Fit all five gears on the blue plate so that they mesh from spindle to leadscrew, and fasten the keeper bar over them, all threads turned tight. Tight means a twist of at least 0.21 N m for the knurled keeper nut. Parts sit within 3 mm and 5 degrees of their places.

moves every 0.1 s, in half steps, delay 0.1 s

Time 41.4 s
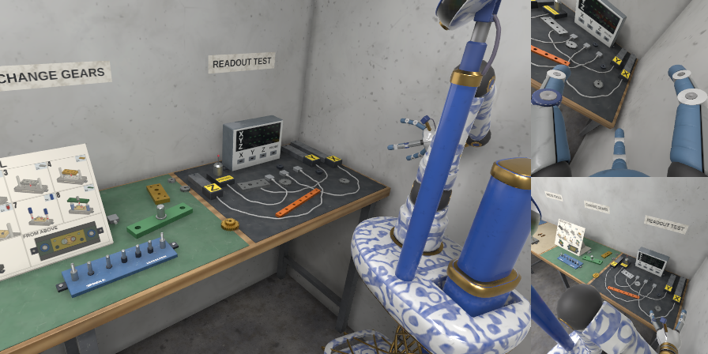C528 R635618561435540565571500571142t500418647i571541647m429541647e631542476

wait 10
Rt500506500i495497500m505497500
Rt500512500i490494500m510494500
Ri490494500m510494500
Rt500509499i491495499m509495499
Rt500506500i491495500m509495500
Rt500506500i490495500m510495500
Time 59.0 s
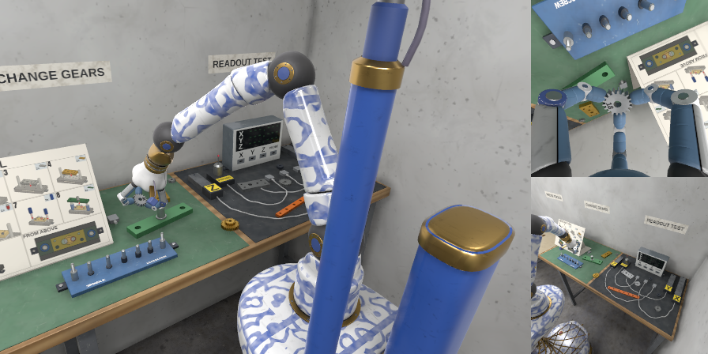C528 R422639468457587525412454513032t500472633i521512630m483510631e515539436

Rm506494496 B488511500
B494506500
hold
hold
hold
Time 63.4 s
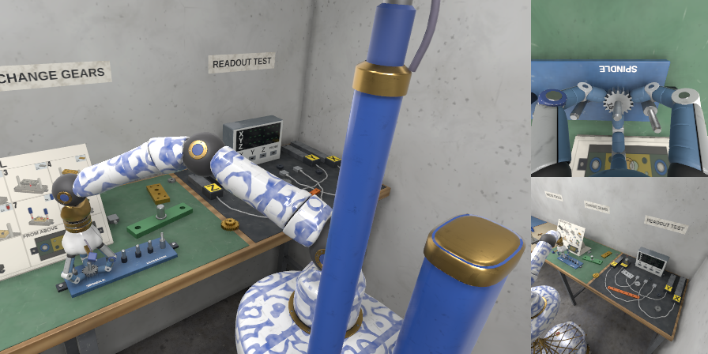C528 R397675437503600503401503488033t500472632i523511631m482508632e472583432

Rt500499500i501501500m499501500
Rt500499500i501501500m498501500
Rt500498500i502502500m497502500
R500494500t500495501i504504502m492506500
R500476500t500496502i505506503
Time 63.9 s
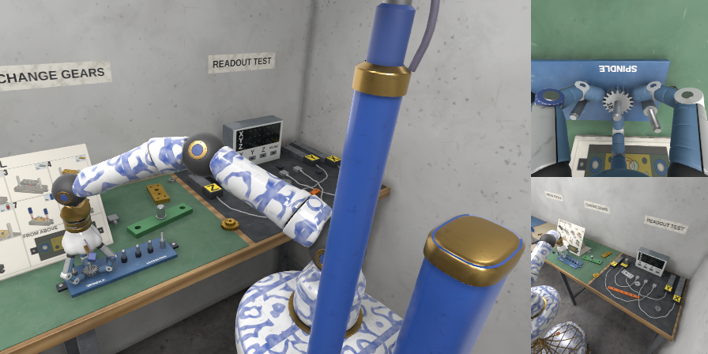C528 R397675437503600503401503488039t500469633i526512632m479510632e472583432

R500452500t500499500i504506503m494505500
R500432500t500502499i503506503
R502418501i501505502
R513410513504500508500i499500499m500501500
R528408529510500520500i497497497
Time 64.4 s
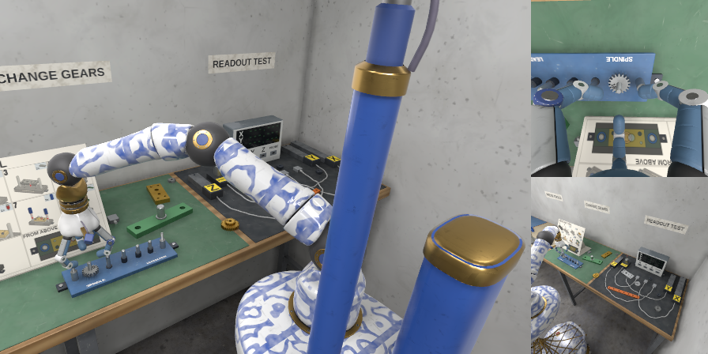C528 R397660437502600503401503488051t500468633i531519636m472515632e474577431

R551418555516500538500
R570436576522498550500e640372519
R589452588523498546500
R597464587520500536500
R597476584517502521500
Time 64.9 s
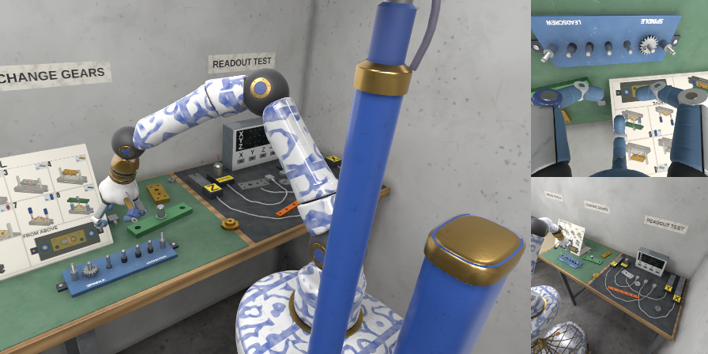C528 R413642455467592520406470484048t500468633i528516633m472516632e502548434

R600484583513502510500
R603494583510502500500
R605498583511502493500
R606502578507502488500
R606506576501504483500e555500520
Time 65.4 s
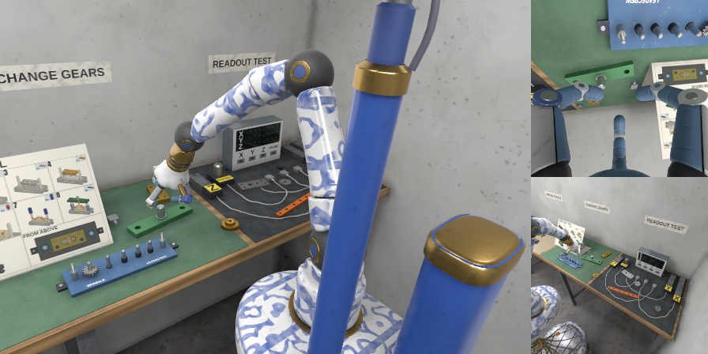C528 R440638477463588530407467482048t500468633i528516633m472516632e523537430

R608516572493504479500
R610522571486502476500
R610530564475500470500
R608540557466500466500
R597558548463500466500
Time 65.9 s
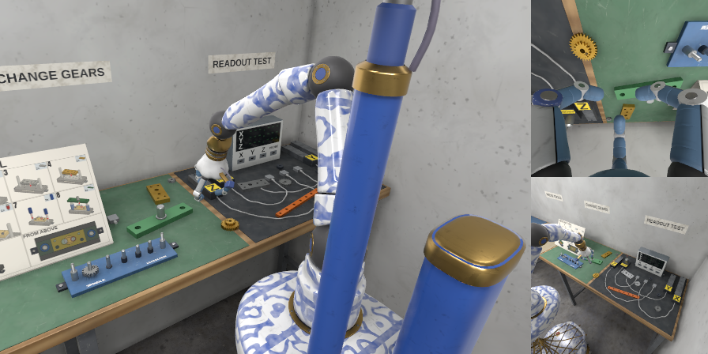C528 R469644494483597519402485486048t500468633i528516633m472516632e537541440

R582570541466500468500
R550572524480500480500
R518564509
R501538498500502497500
hold
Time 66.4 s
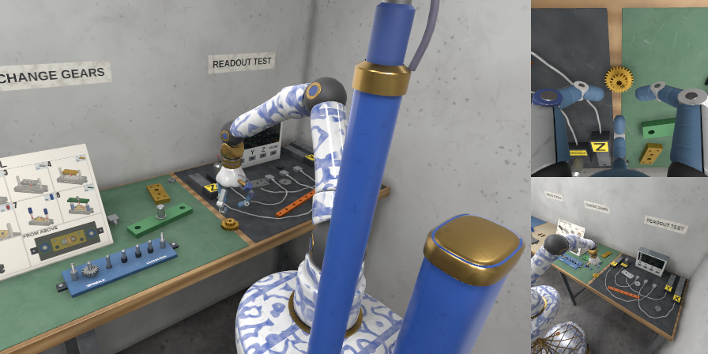C528 R484661500500600499401500487048t500468633i528516633m472516632e538555456

hold
hold
hold
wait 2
R503520500500506500500
R506542499500514500500e499518514
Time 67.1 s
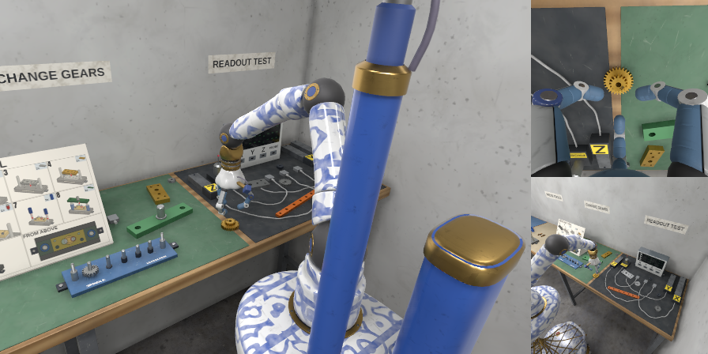C528 R484661500500600499401500488048t500468633i528516633m472516632e537555457

R504550498500514500500
R504548498500510500500
R501542498
R500534500
R500518500
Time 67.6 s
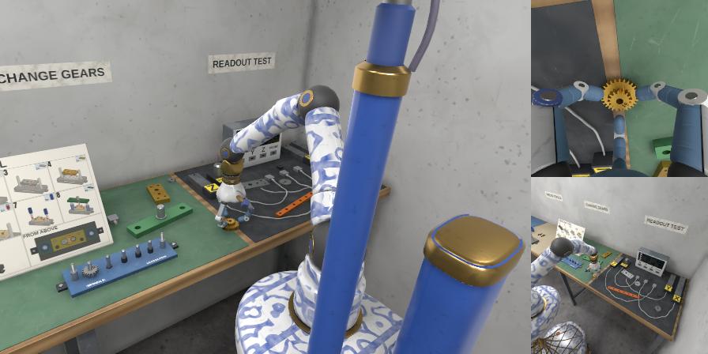C528 R485674500501600499400501497048t500468633i528516633m472516632e535560460

R500506500
hold
hold
Rt500504500i495498500m504498500
hold
Ri496498500
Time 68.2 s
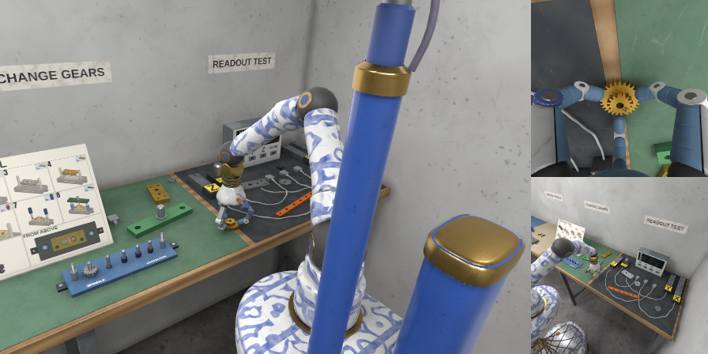C528 R485675500501600499400501497045t500470633i526515632m474515632e535562461

Ri496497500m504498500
Rt500505500i496497500m504498500
Rt500506500i496497500m504498500
Rt500505500i501500500m504498500
Rt500499500i499500500m500499500
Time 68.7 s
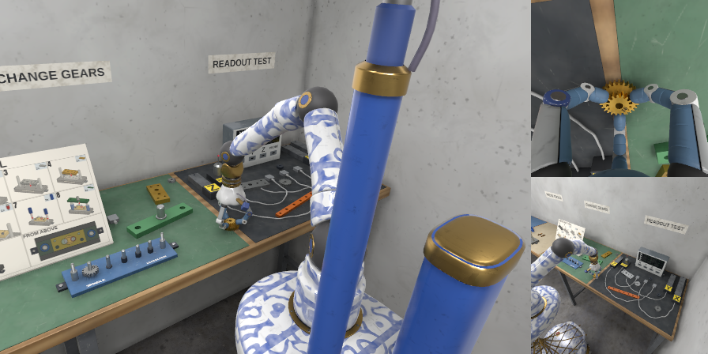C528 R485675500501600499400501497033t500476633i521512633m479512633e535562461

Rt500506496i488493493m511494494
Rt500513491i478488484m519489485
Rt500514491i480488485
Ri480489486m518491487
Rm519492488
Rt500513493i480488486
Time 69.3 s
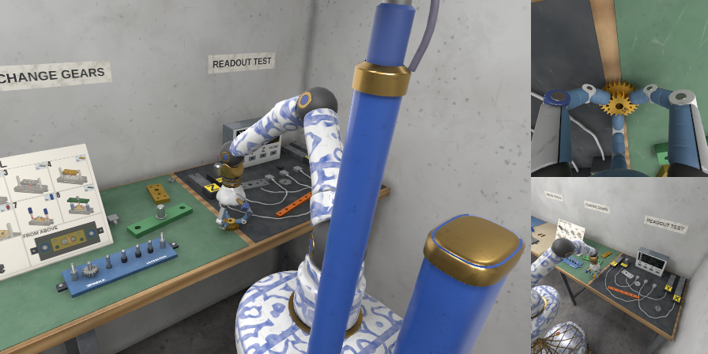C528 R485675500501600499400501497028t500478631i520512631m481509630e535562461

R500494500t500513492i479487484m520492487
R500474500t500514492
R500452497502500501500m521492486
R492430484508500506500t500515491i478487483
R483418466514500511500t500516490i476486481m522491484
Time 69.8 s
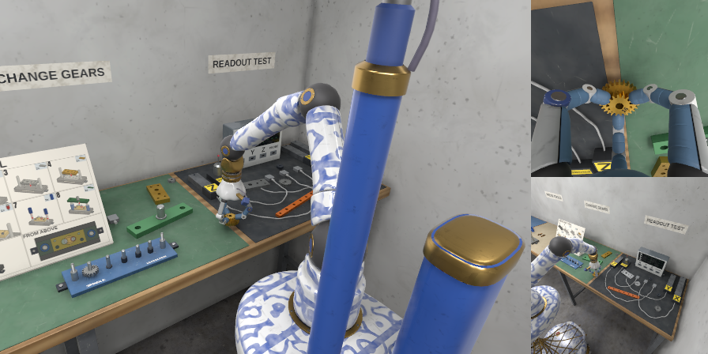C528 R484669500500600500400500497028t500478631i520511631m481509630e536559459

R464426436527498521500t500517489i474485479m524490482
R450444412535496530500
R438458401534496532500
R430468402526496528500
R416478409516496522500
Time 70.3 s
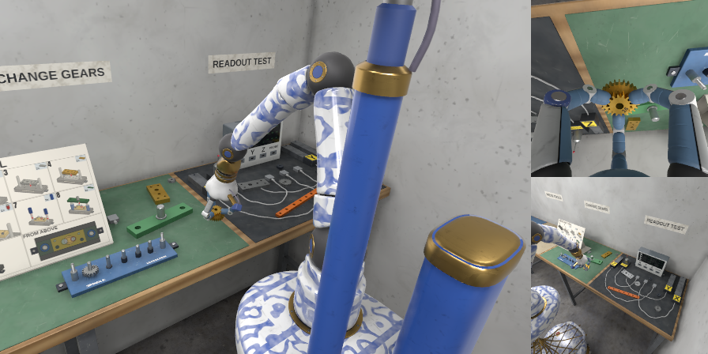C528 R472653481478594525403479492027t500478631i520511631m482509630e535538436

R409486416506494518500
R404492422499494514500
R400496427493494509500e460508502
R396496431489494501500
R394496437485494493500
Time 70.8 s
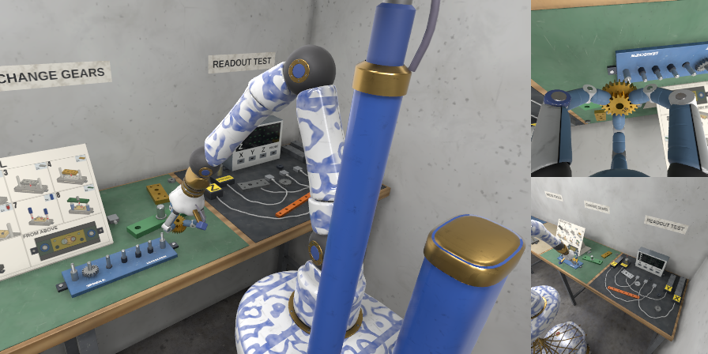C528 R447650460465590526406468487027t500478631i520511631m482509630e522534423

R388492442481496482500
R384490447478496473500
R385488455477496464500
R392488463477496461500
R415490472479498468500
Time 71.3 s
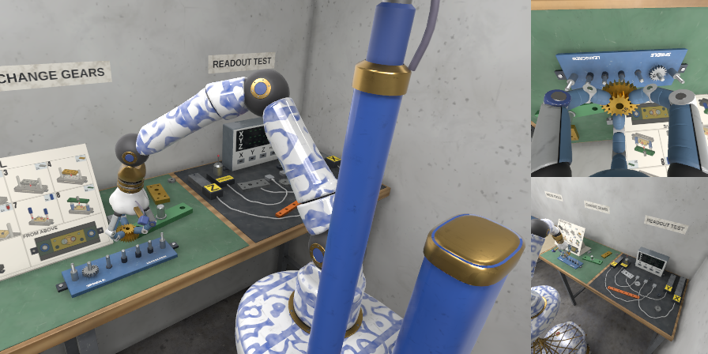C528 R418649446487599508401488488027t500478631i520511631m482509630e503549435

R442492483486500479500
R472492493495500491500i474484478m524491483
R491496498500500497500
hold
hold
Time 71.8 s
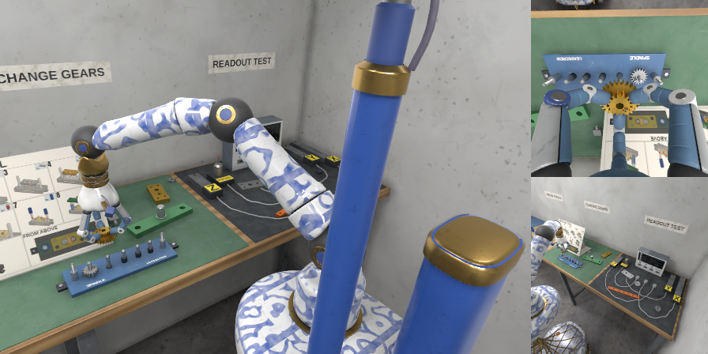C528 R408648443502600500401501488027t500478631i521511631m482510630e486564436

hold
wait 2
R499516502498500499500
R499534502496502499500
R499546502496504499500
R502548501497504498500
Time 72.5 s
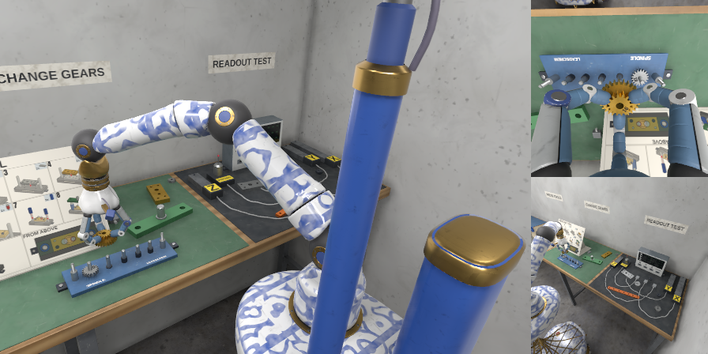C528 R407652443502600499401501489027t500478631i521510631m482510630e485566437

R502542501
R500536500
R500532500
R500532500e496520512
R500530500e497518510
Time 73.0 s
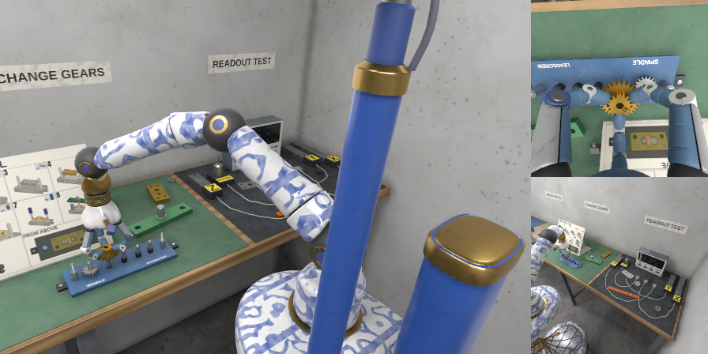C528 R408663443503600497400502490027t500478631i521510631m482510630e482571438

R500530500
R500530500i473486478m523491484
R500528500
R500516500
hold
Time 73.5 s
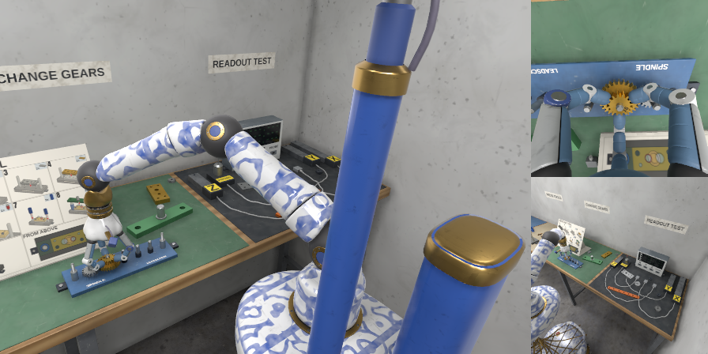C528 R408671443503600497400503490027t500478631i521511631m483510630e481576440

hold
R500500500t500513492i478488484m518492489
Rt500505498i491495496m507497497
Rt500499500i499500500m500500501
Rt500499500i501500500m500501500
R502500501t500499499m499501499
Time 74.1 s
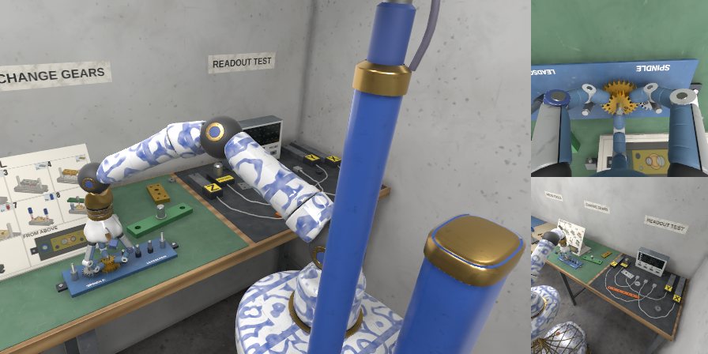C528 R408672443502600497400502490030t500477632i522511632m482510631e481576440

Rt500498499i501501499m499501499
Rt500497499i502502499m497502499
R500500500t500496500m497502500
R500496500t500498500
R500478500t500494503i506504505m493504504
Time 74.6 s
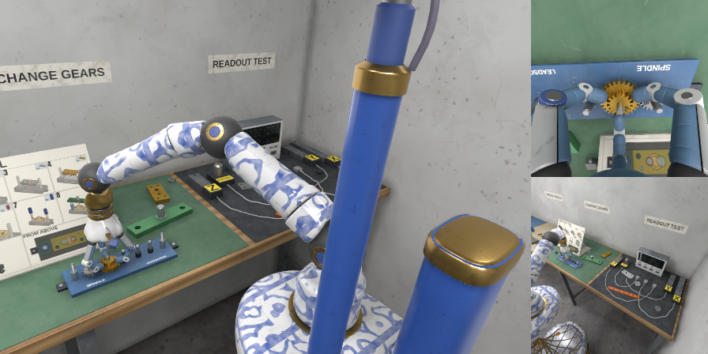C528 R408672443503600497400502490037t500473631i524513631m479512630e481576440

R500454500t500493505i506504506m491505506
R502432501i505504505
R506420505500500503500m495503503
R525418520507500511500
R552422538516500522500m499501501
